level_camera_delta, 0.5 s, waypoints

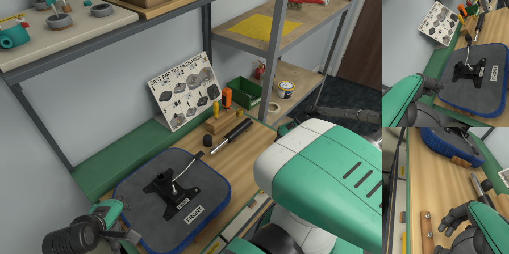R 394 950 818, 1 100 -2, -99 0 -15, 22, tips 15 28 124, 24 65 125, 6 65 125, -10 40 66, -21 39 59. L -223 609 272, 0 100 1, -2 1 -100, 96, tips 15 12 123, 21 -106 124, 4 -106 125, -13 -107 122, -28 -104 102. Base. Camera 1027, -5 69 72, 100 8 0

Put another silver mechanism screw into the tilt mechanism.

R523504513500500499501t500500500i499500500m500500500r500500500l500500500 L500500500 B500500500
